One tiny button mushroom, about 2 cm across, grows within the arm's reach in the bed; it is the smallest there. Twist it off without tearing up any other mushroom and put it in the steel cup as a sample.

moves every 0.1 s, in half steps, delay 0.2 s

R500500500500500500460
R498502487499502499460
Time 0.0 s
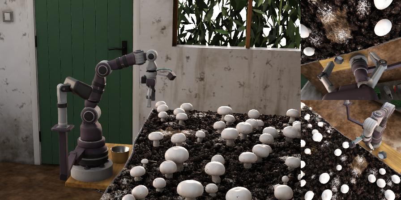C514 R497619720500600500485500401092e452586725

R495504468497504494460
R489506435495508490500
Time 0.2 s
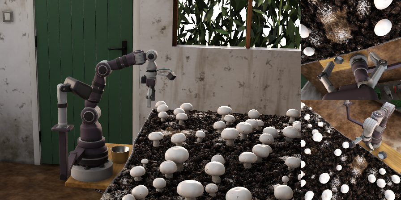C514 R497619720500600500485500401091e451586725

R486506404494512486460
R482508382491514483460
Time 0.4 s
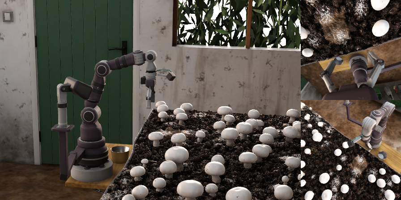C514 R496619716503600499483499401079e450585725

R480506372490516482468
R479506368490516482500
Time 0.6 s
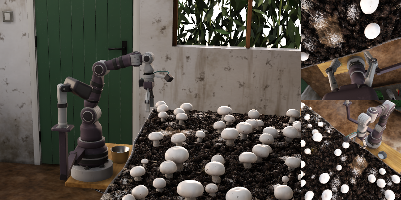C514 R495620707507600497479499402061e448585723

R477506366491518480500
R476506365491518480500
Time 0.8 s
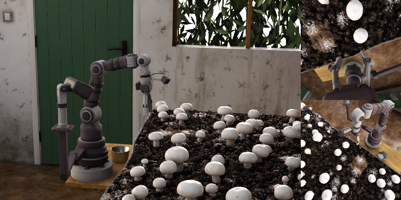C514 R494620696512599494475497403042e448585721

R476506365491516480500
R477506366489516479500
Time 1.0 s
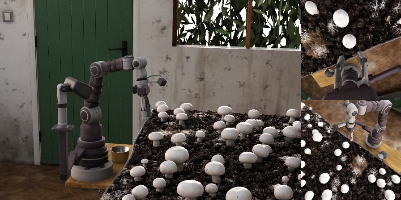C514 R492621685517598491469497405038e447585718

R477510366491516478500
R480514366492516479500
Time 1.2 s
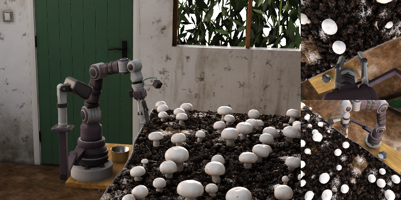C514 R491621674522597488465497406038e448587713

R482518368494516478500
R483522377494516480500
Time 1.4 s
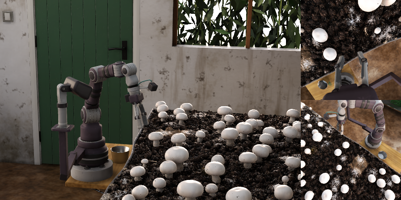C514 R489622666526595486462497408038e448588710

R485526393495514482500
R489526415494510486500
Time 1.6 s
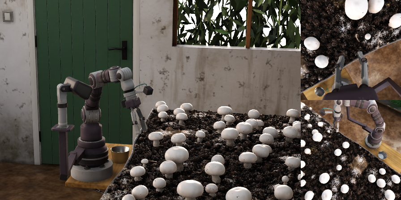C514 R488624653533593483457499410038e448594699

R494522439495508490500
R496514463
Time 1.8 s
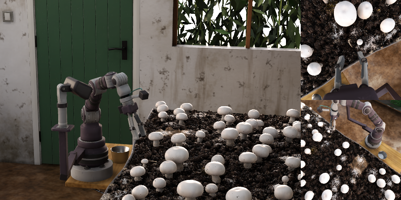C514 R487626645536591481454500411038e449599694

R498508482498504496500
hold
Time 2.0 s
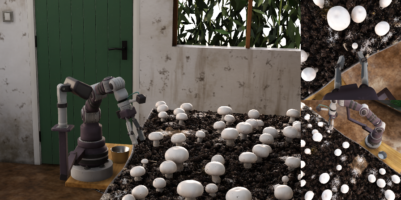C514 R486628642537590480452500412038e449600692

hold
R501500499
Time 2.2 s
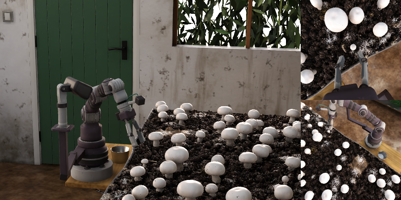C514 R486628640538590479452500412038e449602691

hold
hold
hold
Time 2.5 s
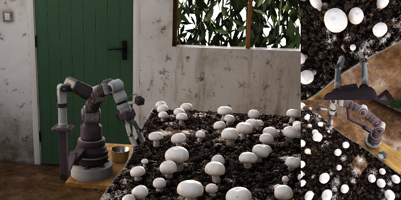C514 R486628640538590479451500413038e449602691

R504512496
R510524490499500499500
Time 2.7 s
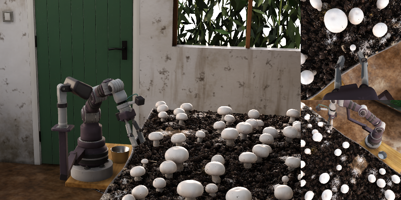C514 R486628640538590479451500413038e449602691

R514538485498500496500
R516544483497500494500
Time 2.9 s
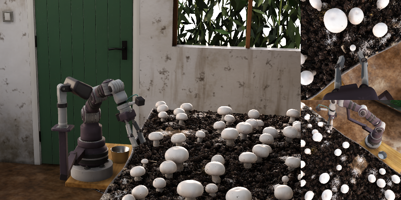C514 R487629640538590479451500413038e449602691

R516550480497500494500
R518550481497500494500
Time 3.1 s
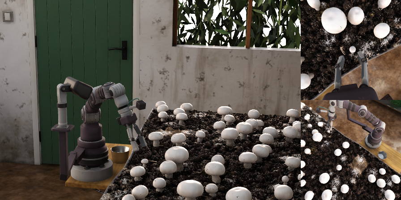C514 R488632639539589478451500413038e449603690

R515544484
R511534488
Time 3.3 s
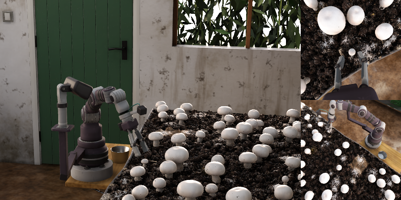C514 R490638636541588477451500413038e449604689

R507524493
R504516496
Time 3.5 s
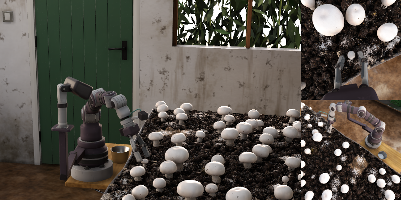C514 R491640636542588477451500413038e450605689

hold
R501504499
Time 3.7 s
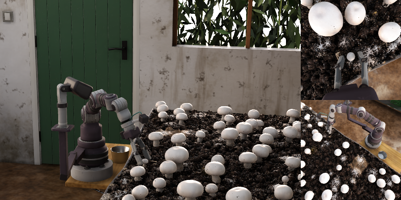C514 R491642635542588477451500413038e450606688

hold
hold
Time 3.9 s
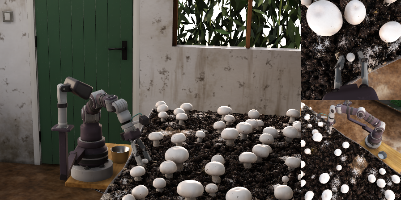C514 R491643635542588477451500413038e450606688

hold
R500500500500500500480
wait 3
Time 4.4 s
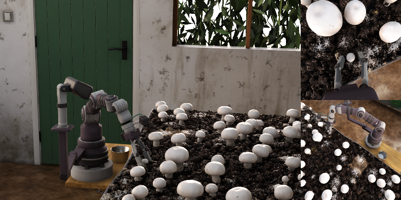C514 R492643635542588477451500413038e450606688

hold
hold
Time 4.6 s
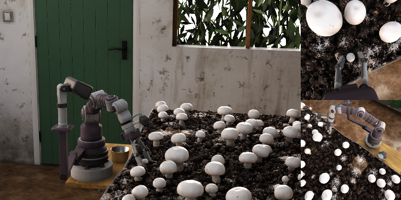C514 R492643635542588477451500413034e450606688

hold
hold
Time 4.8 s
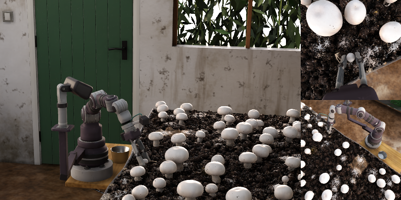C514 R492643635542588477451500413021e450606688

R500500500500504500496
R501500501500512500500
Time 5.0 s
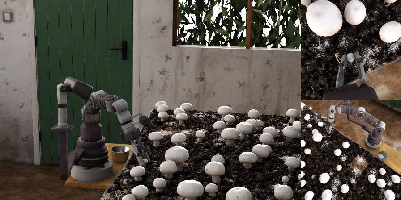C514 R492643635542588477451500413020e450606688

R501500501500522500500
R501500501500534500500
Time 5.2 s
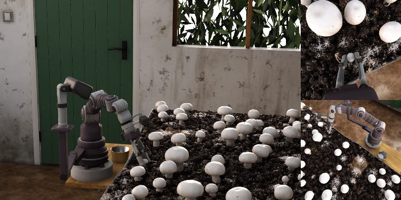C514 R492643635542588477451500413020e450606688

R501500501500540500500
R500500503500544500500
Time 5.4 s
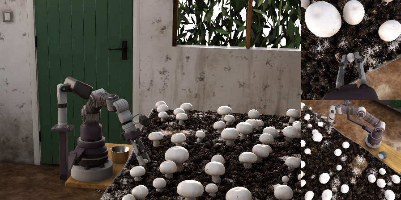C514 R492643635540588474445500417020e451604690

R499500501500544500500
R500500500499546501500
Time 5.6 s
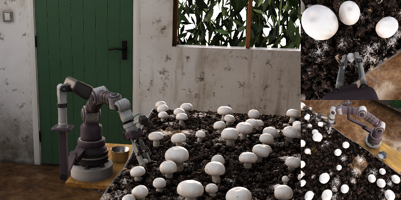C514 R492643635537588469435500424020e452602692

R500500500499546501500
R501498501500546500500
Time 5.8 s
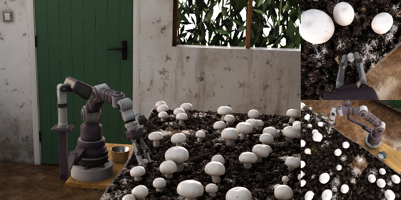C514 R492643635532588465426500433020e453600694

R501500501500544500500
R501500501500544500500
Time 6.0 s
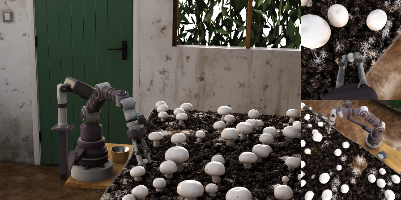C514 R492643635527588460418500443020e455600695

R501500501500544500500
R503500500500546500500
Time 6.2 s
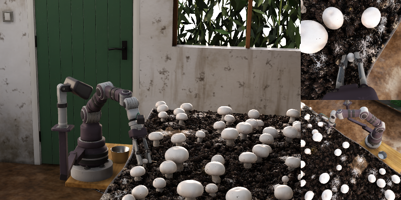C514 R492643635523588458413500452020e456600696

R503500500500546500500
R501500501500544500500
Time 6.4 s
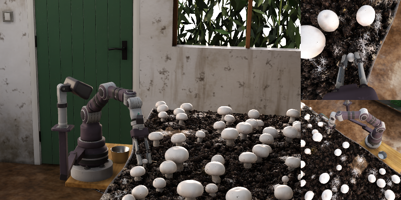C514 R492643635516588455406500466019e460601697

R501498501500540500500
R500494503500534500500
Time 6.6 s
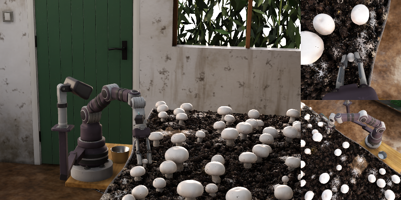C514 R492643635511588453403500476019e461603697

R500482506500524500500
R496462510
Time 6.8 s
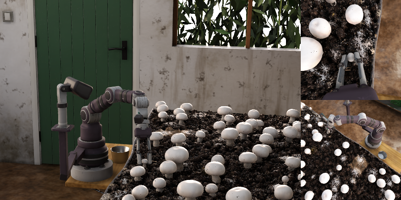C514 R492643635504588452400500490019e465606697

R493448513
R489442517
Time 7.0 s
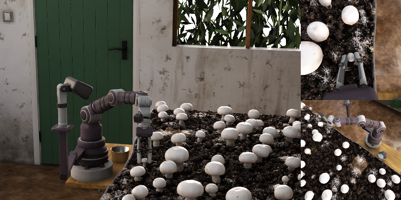C514 R492641636501588452400500497019e466607697

R489450520
R492462517
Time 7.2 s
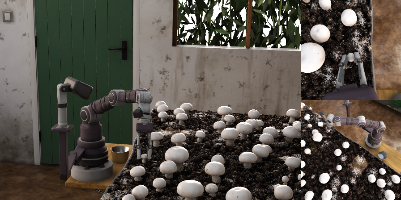C514 R492637637501588452400500498019e466606698

R492476512
hold
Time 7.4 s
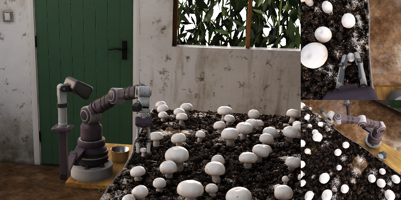C514 R491633638501588452400500498019e466605698

hold
hold
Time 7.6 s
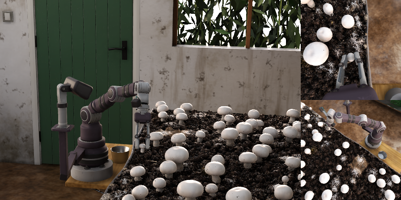C514 R490630640501588452400500498019e465603700

hold
R494500521503500500500
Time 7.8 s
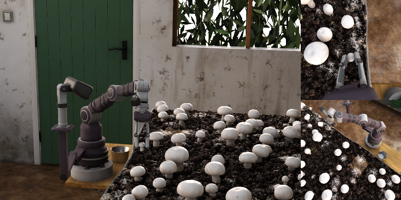C514 R490630640501588452400500498020e465603700

R484500546506498500500
R470502582509496503500
R460504610511494505500
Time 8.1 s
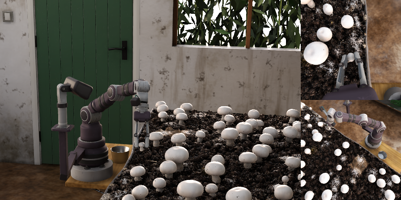C514 R489630641501588453400500498019e464600702

R455508630513492507500
R453510637514492505500
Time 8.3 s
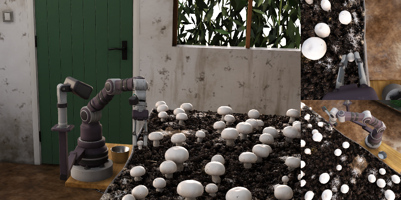C514 R487630648501589455400500497019e459593708

R456512640517492505500
R459514640517492505500
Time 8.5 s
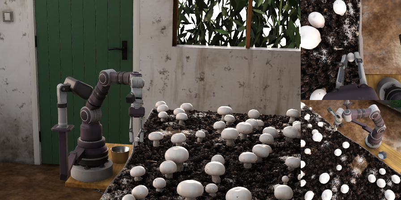C514 R483631659501591458400499495019e451587715

R459518640517492505500
R462520640519492504500
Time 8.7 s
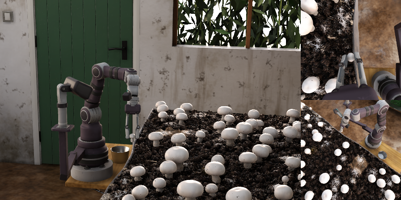C514 R480631670501592462400498492019e445584722

R465524640519494504500e429506570
R469526641519494504500
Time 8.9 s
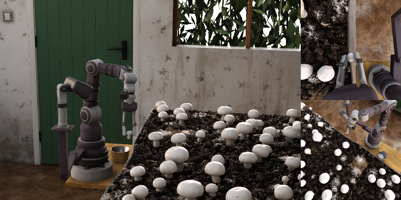C514 R477632679501593464401497490019e442584725

R470528640517494502500
R472530641517492502500
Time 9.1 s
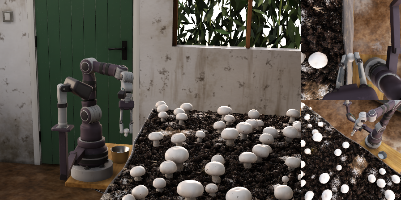C514 R473635693501595470401497487019e432584734

R473532639519492504500
R476536639519492504500
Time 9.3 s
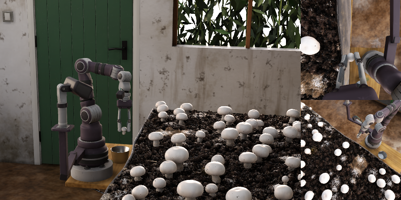C514 R471637705501596473401497485019e426586736

R477540638519492504500
R479544636517492502500
